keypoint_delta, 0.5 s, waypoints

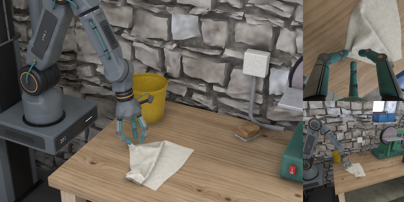R -56 923 1435, 20 97 -12, -2 -12 -99, 30, tips 0 -23 147, 20 11 147, -20 12 146. Camera 969, 0 48 88, 100 0 0

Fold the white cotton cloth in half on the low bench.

R498487502464504511502503508t500500500i501500500m499500500
